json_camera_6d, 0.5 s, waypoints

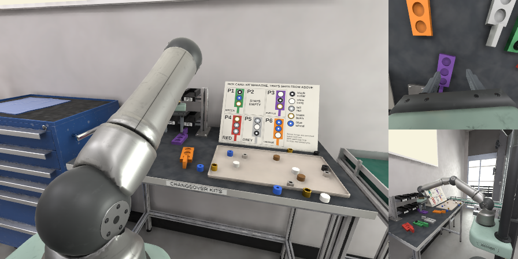R -95 -1 941, -2 94 35, -100 -1 -2, 62. Base. Camera 385, 1 -94 -35
{"arm": {"position": [-0.095, -0.001, 0.941], "rotation": [0.019, 0.346, -0.938, -1.000, -0.008, -0.023], "gripper": 0.062}, "base": [0.000, 0.000, 0.000]}

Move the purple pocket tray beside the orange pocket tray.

{"arm": {"position": [-0.071, 0.003, 0.950], "rotation": [-0.261, 0.330, -0.907, -0.965, -0.105, 0.239], "gripper": 0.062}, "base": [0.000, 0.000, 0.000]}
